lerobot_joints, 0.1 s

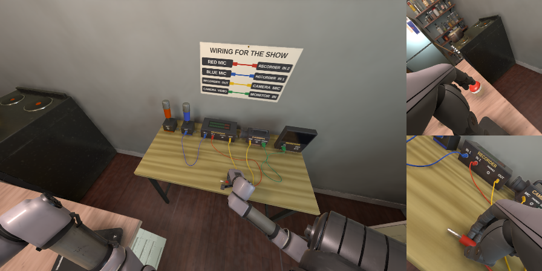R joints -25 13 121 -19 -73 62, 329 -389 15, 6 4 -100, 63 -78 1, 12, tips 15 31 125, 21 59 126, 5 58 126, -11 40 66, -27 38 60. L joints 40 -19 104 -30 -103 11, 586 204 310, 9 -4 -100, -93 -36 -7, 96, tips 15 12 123, 26 -105 124, 5 -106 125, -16 -106 122, -40 -102 103. Torso joints 649. Base. Head -46 49. Camera 215 -56 780, 46 -47 -75, -72 -70 0
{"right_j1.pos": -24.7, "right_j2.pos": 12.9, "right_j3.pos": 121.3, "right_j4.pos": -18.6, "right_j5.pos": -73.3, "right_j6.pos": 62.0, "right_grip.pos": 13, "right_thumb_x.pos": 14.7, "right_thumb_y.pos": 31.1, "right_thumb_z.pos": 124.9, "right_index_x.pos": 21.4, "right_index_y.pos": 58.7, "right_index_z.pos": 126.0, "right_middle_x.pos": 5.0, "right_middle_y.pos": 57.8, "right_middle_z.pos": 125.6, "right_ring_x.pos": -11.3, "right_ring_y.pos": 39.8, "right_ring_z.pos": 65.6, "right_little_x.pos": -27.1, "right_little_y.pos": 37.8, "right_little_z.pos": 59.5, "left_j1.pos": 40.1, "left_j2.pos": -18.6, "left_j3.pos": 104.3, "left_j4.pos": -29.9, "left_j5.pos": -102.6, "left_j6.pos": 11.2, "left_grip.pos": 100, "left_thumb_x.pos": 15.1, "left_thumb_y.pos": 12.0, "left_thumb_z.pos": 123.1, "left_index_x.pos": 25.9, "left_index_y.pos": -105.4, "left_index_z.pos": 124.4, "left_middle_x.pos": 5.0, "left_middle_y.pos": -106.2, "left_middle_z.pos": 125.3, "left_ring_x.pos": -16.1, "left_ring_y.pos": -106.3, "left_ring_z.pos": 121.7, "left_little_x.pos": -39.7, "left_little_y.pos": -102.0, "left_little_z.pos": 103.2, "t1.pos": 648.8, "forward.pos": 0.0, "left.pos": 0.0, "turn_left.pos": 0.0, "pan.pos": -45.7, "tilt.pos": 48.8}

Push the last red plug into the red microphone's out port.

{"right_j1.pos": -24.8, "right_j2.pos": 12.8, "right_j3.pos": 121.0, "right_j4.pos": -18.6, "right_j5.pos": -73.1, "right_j6.pos": 62.2, "right_grip.pos": 0, "right_thumb_x.pos": 17.2, "right_thumb_y.pos": 54.5, "right_thumb_z.pos": 116.4, "right_index_x.pos": 20.4, "right_index_y.pos": 47.6, "right_index_z.pos": 121.4, "right_middle_x.pos": 5.0, "right_middle_y.pos": 50.5, "right_middle_z.pos": 121.4, "right_ring_x.pos": -11.3, "right_ring_y.pos": 40.3, "right_ring_z.pos": 63.1, "right_little_x.pos": -27.1, "right_little_y.pos": 37.8, "right_little_z.pos": 57.5, "left_j1.pos": 40.1, "left_j2.pos": -18.6, "left_j3.pos": 104.3, "left_j4.pos": -29.9, "left_j5.pos": -102.6, "left_j6.pos": 11.2, "left_grip.pos": 100, "left_thumb_x.pos": 15.0, "left_thumb_y.pos": 11.9, "left_thumb_z.pos": 123.1, "left_index_x.pos": 25.9, "left_index_y.pos": -105.4, "left_index_z.pos": 124.4, "left_middle_x.pos": 5.0, "left_middle_y.pos": -106.2, "left_middle_z.pos": 125.3, "left_ring_x.pos": -16.1, "left_ring_y.pos": -106.3, "left_ring_z.pos": 121.7, "left_little_x.pos": -39.7, "left_little_y.pos": -102.0, "left_little_z.pos": 103.2, "t1.pos": 648.6, "forward.pos": 0.0, "left.pos": 0.0, "turn_left.pos": 0.0, "pan.pos": -45.7, "tilt.pos": 48.8}
